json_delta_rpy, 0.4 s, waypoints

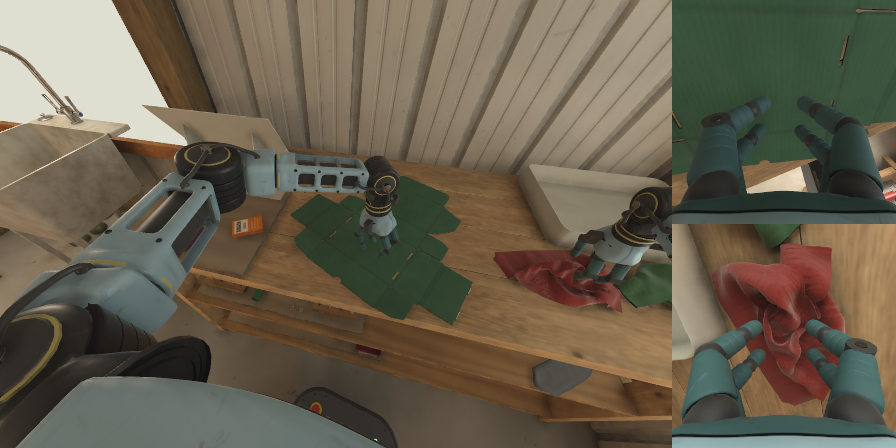R 627 -431 920, 15 -18 -97, -99 5 -16, 44, tips 18 -30 131, 19 30 131, -19 35 132, -19 -30 131. L 507 63 899, -3 -11 -99, -32 -94 12, 26, tips 19 21 131, 19 -21 132, -19 -29 133, -19 21 131. Base. Head 22 48. Camera 129 28 1396, 62 25 -74, 38 -93 0

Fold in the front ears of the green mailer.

{"right": {"position": {"x": -59.5, "y": 85.7, "z": 23.0}, "rotation": {"roll": 5.1, "pitch": -4.2, "yaw": 19.2}, "grip": 0.24, "thumb": {"thumb_x": 0.0, "thumb_y": 8.8, "thumb_z": -0.1}, "index": {"index_x": 0.0, "index_y": -8.3, "index_z": 0.0}, "middle": {"middle_x": 0.0, "middle_y": -10.9, "middle_z": -0.6}, "ring": {"ring_x": 0.0, "ring_y": 9.3, "ring_z": -0.1}}, "left": {"position": {"x": -5.0, "y": 62.2, "z": 20.3}, "rotation": {"roll": -6.6, "pitch": 2.3, "yaw": 1.2}, "thumb": {"thumb_x": 0.0, "thumb_y": 0.1, "thumb_z": 0.0}, "index": {"index_x": 0.0, "index_y": -0.1, "index_z": -0.7}, "middle": {"middle_x": 0.0, "middle_y": 7.8, "middle_z": -2.1}, "ring": {"ring_x": 0.0, "ring_y": -0.3, "ring_z": 0.1}}, "base": {"forward": 0.0, "left": 0.1, "turn_left": 0.0}, "head": {"pan": -0.1, "tilt": 0.0}}
